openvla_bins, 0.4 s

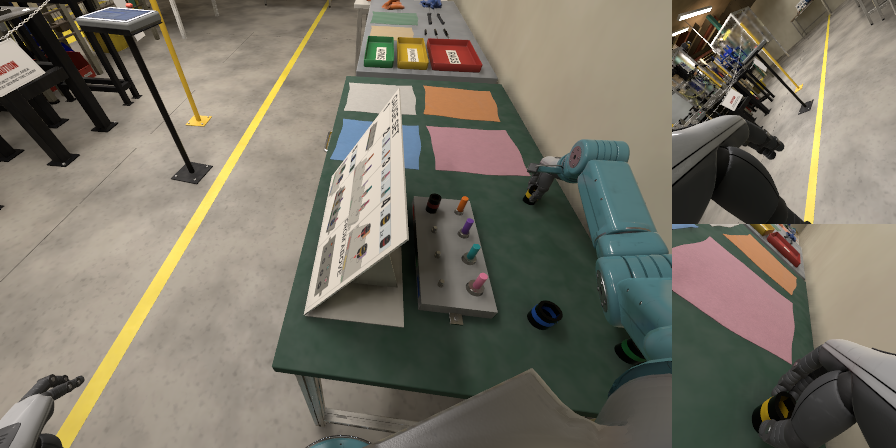R 516 -84 750, 3 61 79, 39 -73 55, 25, tips 15 26 124, 21 65 126, 4 66 125. L -407 307 447, -9 51 86, 43 79 -43, 96, tips 15 12 123, 21 -106 124, 4 -106 125. Base. Head -20 49. Camera 1391, 0 -66 -75

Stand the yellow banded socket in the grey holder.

128 126 126 128 128 128 26 128 129 127 128 128 128 128 127 128 128 126 126 128 128 128 255 128 128 128 128 128 128 128 128 128 128 128 128 128 128
